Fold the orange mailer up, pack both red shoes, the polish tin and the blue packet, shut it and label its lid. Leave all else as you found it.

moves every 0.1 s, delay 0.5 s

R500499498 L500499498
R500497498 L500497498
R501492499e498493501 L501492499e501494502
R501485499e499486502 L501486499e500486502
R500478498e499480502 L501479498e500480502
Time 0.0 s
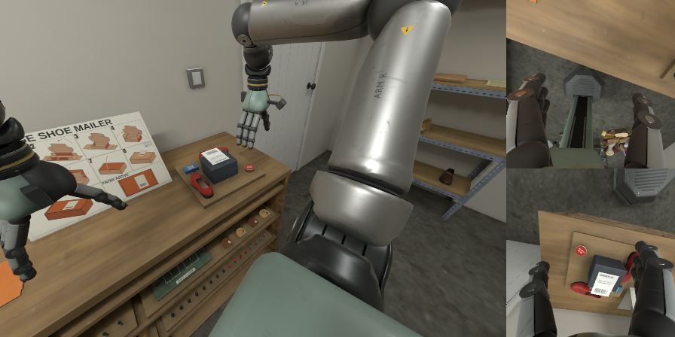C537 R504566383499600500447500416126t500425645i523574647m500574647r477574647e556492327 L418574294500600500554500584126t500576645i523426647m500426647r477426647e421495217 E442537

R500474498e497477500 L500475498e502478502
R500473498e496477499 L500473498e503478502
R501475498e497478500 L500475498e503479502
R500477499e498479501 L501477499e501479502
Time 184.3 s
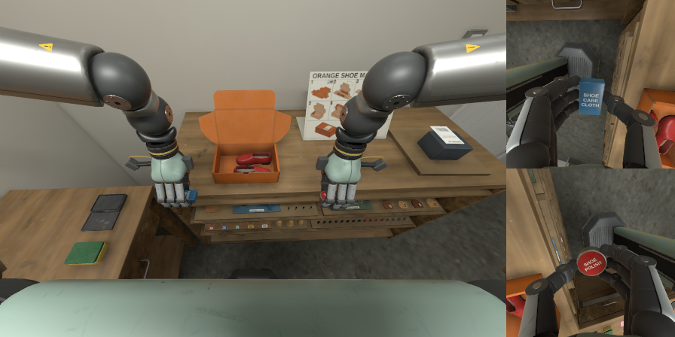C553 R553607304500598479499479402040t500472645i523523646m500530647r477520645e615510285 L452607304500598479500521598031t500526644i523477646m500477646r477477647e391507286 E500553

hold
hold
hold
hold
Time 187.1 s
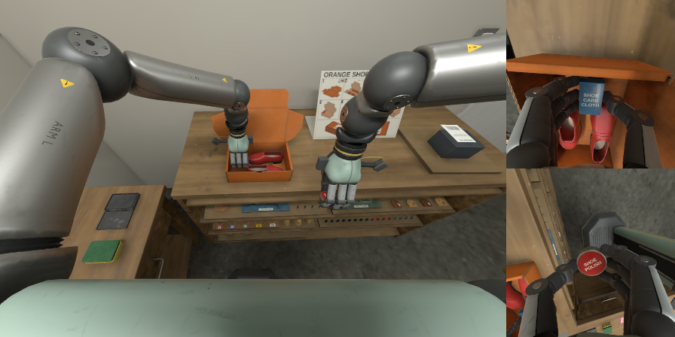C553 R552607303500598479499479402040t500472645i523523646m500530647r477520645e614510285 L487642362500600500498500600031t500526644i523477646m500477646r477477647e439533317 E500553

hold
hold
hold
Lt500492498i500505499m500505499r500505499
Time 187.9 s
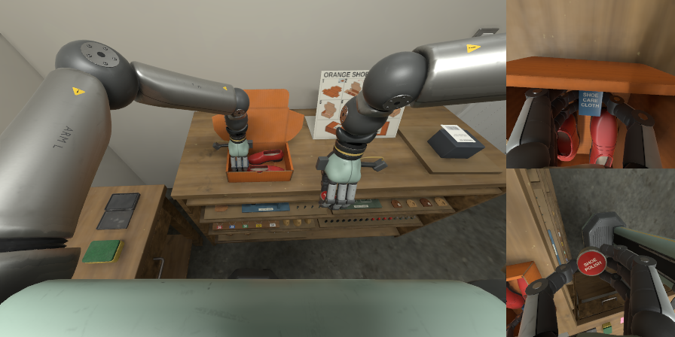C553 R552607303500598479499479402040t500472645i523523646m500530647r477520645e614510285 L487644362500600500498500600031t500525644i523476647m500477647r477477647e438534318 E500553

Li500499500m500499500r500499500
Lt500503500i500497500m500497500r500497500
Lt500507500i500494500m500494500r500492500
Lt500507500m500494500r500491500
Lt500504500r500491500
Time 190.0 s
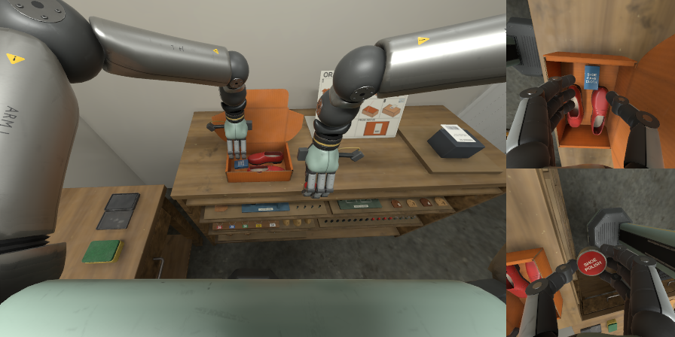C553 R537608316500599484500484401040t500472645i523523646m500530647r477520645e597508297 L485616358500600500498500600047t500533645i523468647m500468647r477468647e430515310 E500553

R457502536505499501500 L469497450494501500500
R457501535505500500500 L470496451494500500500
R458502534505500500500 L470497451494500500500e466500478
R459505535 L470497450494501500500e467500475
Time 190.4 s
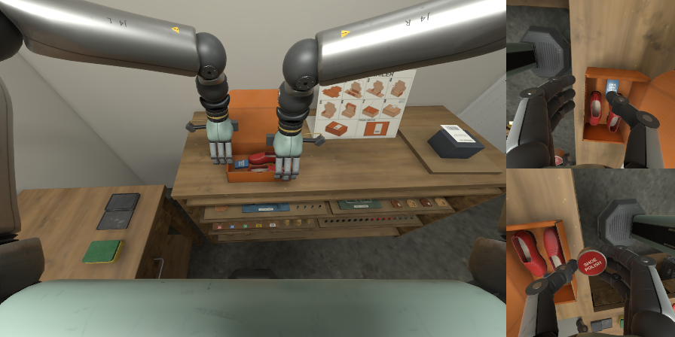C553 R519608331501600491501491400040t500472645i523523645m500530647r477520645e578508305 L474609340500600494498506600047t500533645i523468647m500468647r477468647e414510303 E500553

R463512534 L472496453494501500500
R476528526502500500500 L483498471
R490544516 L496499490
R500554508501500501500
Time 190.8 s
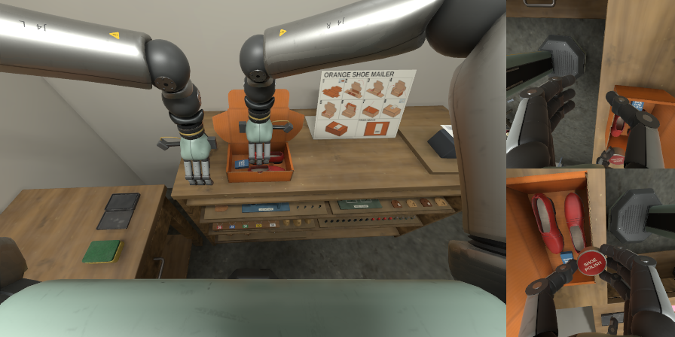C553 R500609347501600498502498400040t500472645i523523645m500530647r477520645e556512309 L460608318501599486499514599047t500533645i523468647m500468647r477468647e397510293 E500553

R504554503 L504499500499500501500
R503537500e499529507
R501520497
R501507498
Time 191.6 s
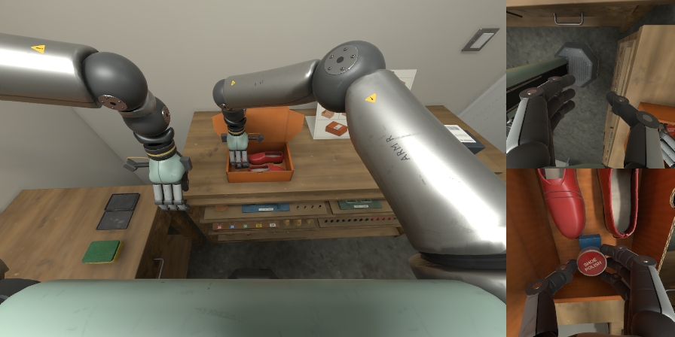C553 R486638362500600499502499400040t500472645i523523645m500530647r477520645e538536315 L451607303500598479500521598047t500533645i523468647m500468647r477468647e388511286 E500553

hold
hold
hold
L502499499
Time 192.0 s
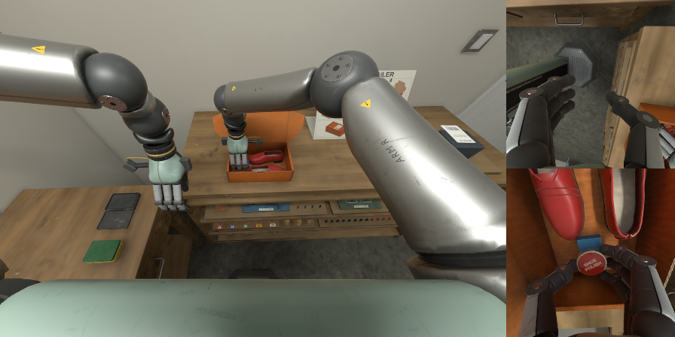C553 R486640362500600500502500400040t500472645i523522645m500530647r477520645e538537315 L451607303500598479500521598047t500533645i523468647m500468647r477468647e388511286 E500553

L503499499
hold
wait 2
Rt500507499i500498500m500490498
Rt500502500i500499500m500498500
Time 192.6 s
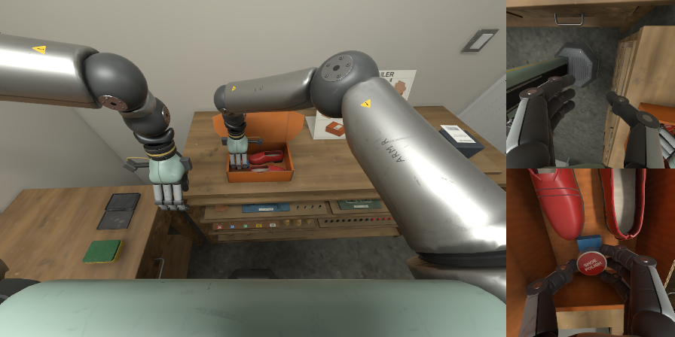C553 R486640362500600500502500400040t500472645i523522645m500530647r477520645e538537315 L451607303500598479500521598047t500533645i523468647m500468647r477468647e388511287 E500553

Rt500499500i500501500m500501500
Rr500501500
Rt500499500i500501500m500501500r500502500
Rt500499500i500502500
Rt500496500i500504500m500504500r500504500
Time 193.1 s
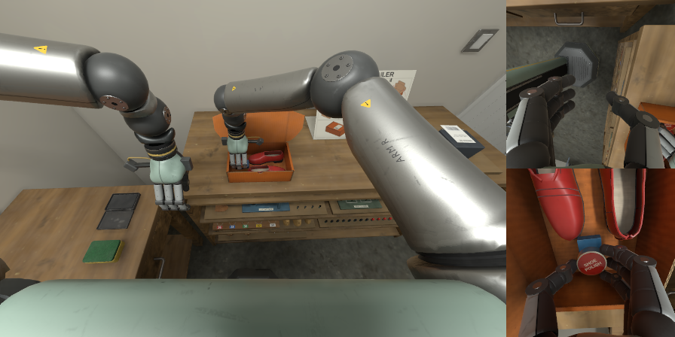C553 R486640362500600500502500400041t500472645i523522645m500530647r477520645e538537315 L451607303500598479500521598047t500533645i523468647m500468647r477468647e389511287 E500553

Rt500492500i500509501m500508500r500511501
Rt500491500i500511501m500509500r500514501
Rt500494500i500509501m500505500r500512501
Rm500501500
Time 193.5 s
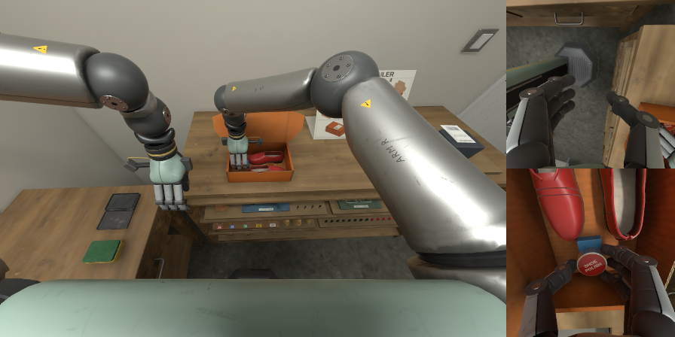C553 R486640362500600500502500400044t500470645i523524645m500532647r477521645e538537315 L451607303500598479500521598047t500533645i523468647m500468647r477468647e388511287 E500553

Ri500503500m500498500
R501497499m500497500
R501493499r500501500
R501487498
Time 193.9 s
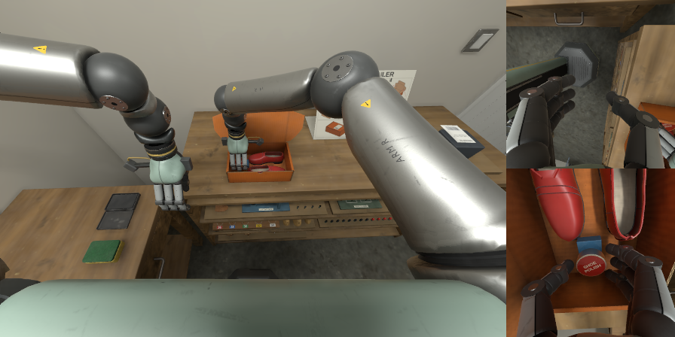C553 R486640362500600500502500400059t500463645i523534646m500540647r477533646e538537315 L451607303500598479500521598047t500533645i523468647m500468647r477468647e388511287 E500553

R501476498
R502465499
R502452498
R507447493
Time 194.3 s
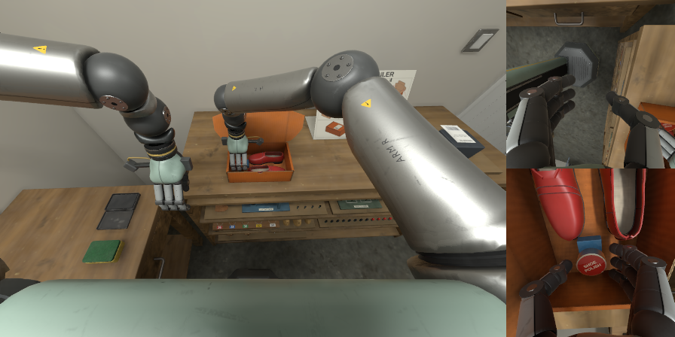C553 R486639362500600500502500400058t500462645i523536646m500538647r477536646e538536315 L451607303500598479500521598047t500533645i523468647m500468647r477468647e388511286 E500553

R519454482
R533467471499500500500
R542482463497500500500
R545492460495500500500e550487495
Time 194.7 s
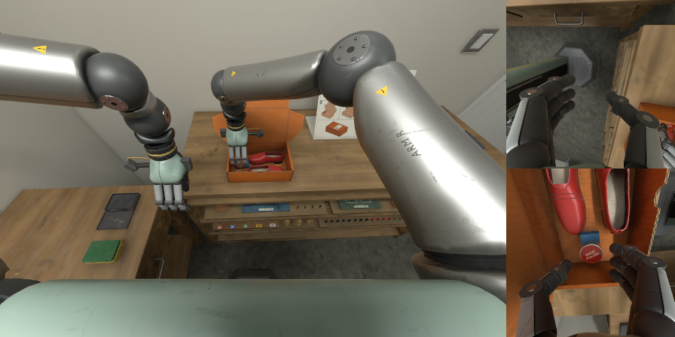C553 R486624362500600500502500400058t500462645i523537646m500537647r477537646e540527313 L451607303500598479500521598047t500533645i523468647m500468647r477468647e388511286 E500553

R544497460495501500500e548491493 L501499499
R544498459495501500500
R544498460494500500500
R546497459494500499500
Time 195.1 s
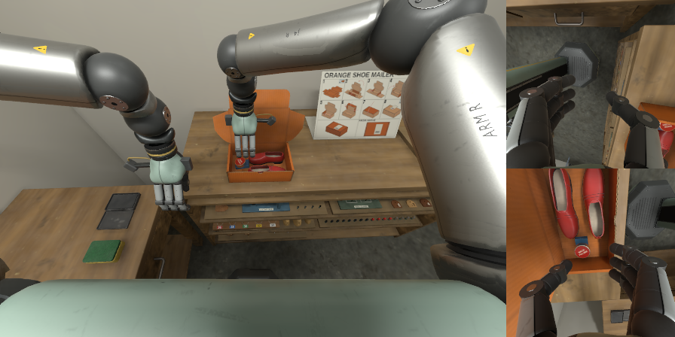C553 R498610351500600499502499400058t500462645i523537646m500537647r477537646e558515311 L452607303500598479500521598047t500533645i523468647m500468647r477468647e389511287 E500553

R545497459494501499500
R544498459494501500500
R543498460494501500500e543501477
R544498460495501500500e541502474
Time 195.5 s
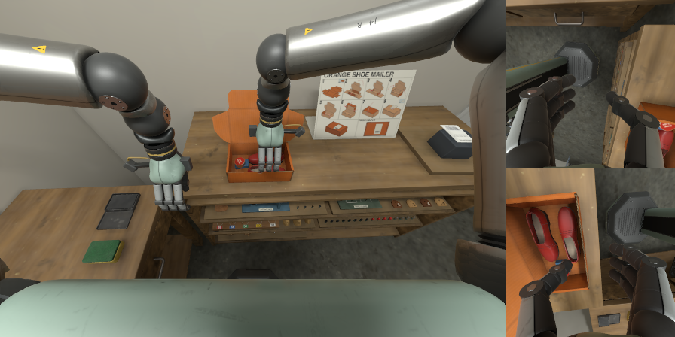C553 R517608334500600493502493400058t500462645i523537646m500537647r477537646e581512307 L451607303500598479500521598047t500533645i523468647m500468647r477468647e388511287 E500553

R545497459495500499500e542504471
R539497464495500499500e535505474
R522499479
R506500493
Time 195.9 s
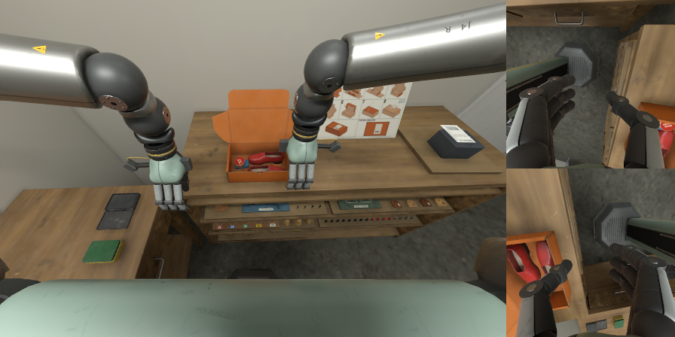C553 R536607317500599485501485401058t500462645i523537646m500537647r477537646e601512298 L451607303500598479500521598047t500533645i523468647m500468647r477468647e388511287 E500553

hold
R498499500499500500500
hold
hold
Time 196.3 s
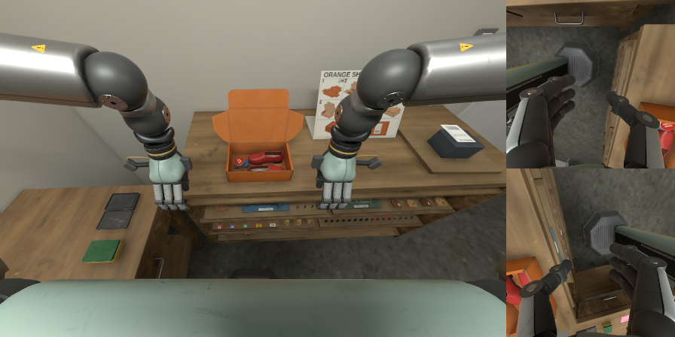C553 R551606303500598480500480402058t500462645i523537646m500537647r477537646e615514287 L451607303500598480500520598047t500533645i523468647m500468647r477468647e387511287 E500553

hold
hold
R501499499
hold
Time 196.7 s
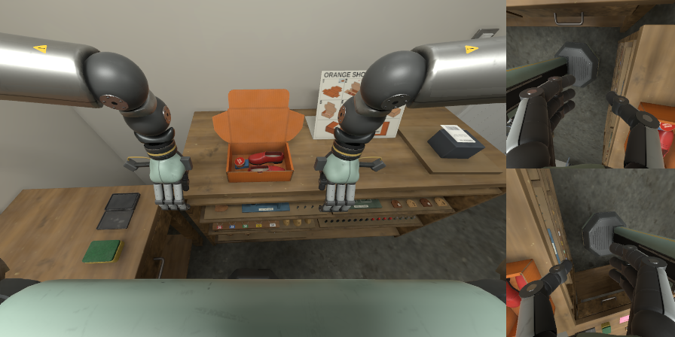C553 R551606303500598479500479402058t500462645i523537646m500537647r477537646e616514287 L451607303500598479500521598047t500533645i523468647m500468647r477468647e388511287 E500553

hold
R499489520502500505500t500501500i500499500m500499500r500499500e498489494 L512504511502499496500i500502500m500501500r500501500
R497479542503501509500t500504500i500496500m500496500r500496500e498487492 L524509523504499491500t500496501i500505500m500505500r500504500
R497475552503501511500t500508500i500492500m500492500r500493500e498494497 L529512528505499489500i500506500r500505500
R498476551503501511500t500505500i500494500m500490500e498499501 L529512529505498489500t500495500i500506500m500506500r500505500
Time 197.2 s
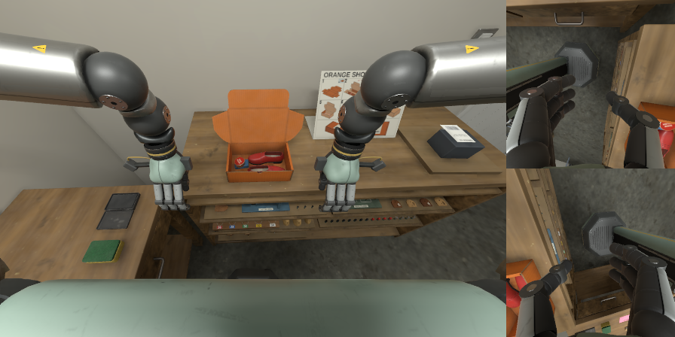C553 R552606303500598479500479402058t500462645i523537646m500537647r477537646e616514287 L451607303500598479500521598047t500533645i523468647m500468647r477468647e388511287 E500553

R498475551504501512500t500505500i500495500m500494500r500495500e496499504 L529511529505498489500t500494500i500506500m500506500r500505500
R497475550504501512500t500506500i500495500m500495500r500495500e493499507 L529510527505498489500t500494500r500505500
R496475550504501511500t500503499i500499500m500498499r500499500e489501512 L529511527506498489500t500497499i500502499m500502499r500502499
R496476550504501511500t500511497i500495499m500494498r500495499e487504515 L528511527506498489500t500490497i500506498m500505498r500505498
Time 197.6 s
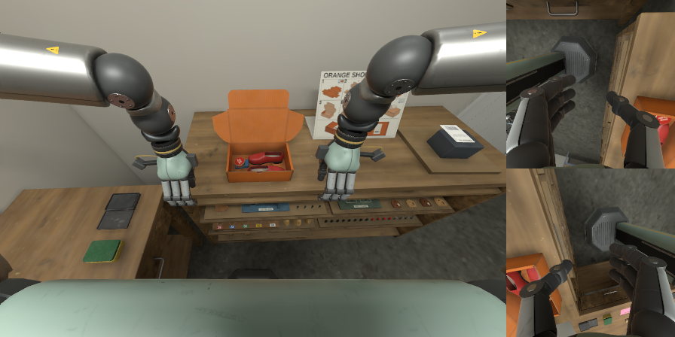C553 R551601315491598482501482402054t500463645i523535647m500536647r477535646e615510285 L458609310508598483501517599044t500532645i523471647m500471647r477470647e389514291 E500553

R496476550504501511500t500502500i500498500m500499500r500498500e484503516 L528511527505498488500t500499500i500501500m500501500r500501500
R497476550504501511500t500505499i500497500m500498500r500498500e479500517 L528511528505499488500t500495499i500503500m500503500r500502500
R497475550504501512500t500498501i500500501m500502501 L529512528505499489500t500502501i500498501m500499501r500500501
R496475551504501512500m500501500 L527513526505498490500
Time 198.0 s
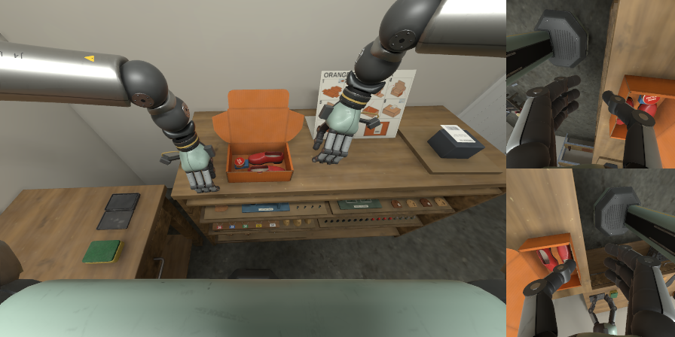C553 R549590338474596486503487401040t500470645i523528647m500528647r477528646e612510287 L471615323524597490500510599031t500526645i523477647m500477647r477476647e391521296 E500553

R493477549504501511500 L516517515504498493500
R487479548505501511500 L505522504
R474485542505501511500 L500522499501500499500
R462492536504501510500 L499518498
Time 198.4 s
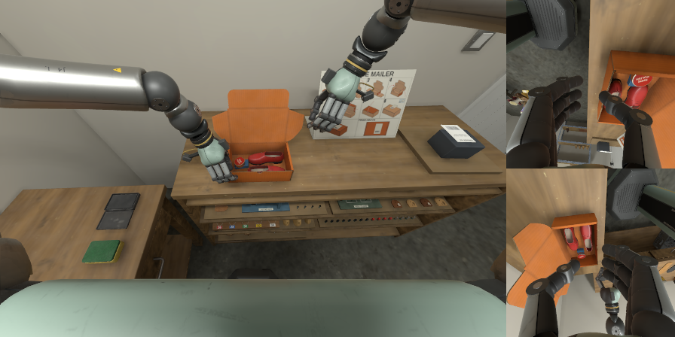C553 R547579360458590491503492400032t500475644i523525646m500525646r477526646e604510294 L484620335540592497499504600025t500522644i523480646m500479646r477478646e395528301 E500553

R453499528503501507500t500499500 L499513498
R451505520502501504500 L500507498
R463513507 L500503498
R478522497
